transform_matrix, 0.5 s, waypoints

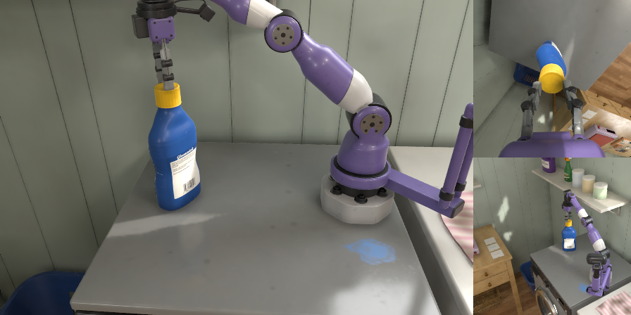R 278 -269 281, 0 0 -100, 27 96 0, 37. Camera 631 383 529, -54 -67 -50, -77 64 -3
matrix: -0.962 0.275 0.001 0.278 0.275 0.962 -0.001 -0.269 -0.002 -0.001 -1.000 0.281; gripper: 0.037

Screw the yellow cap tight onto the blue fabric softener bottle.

matrix: -0.826 -0.564 0.000 0.277 -0.564 0.826 -0.001 -0.270 0.001 0.000 -1.000 0.283; gripper: 0.081
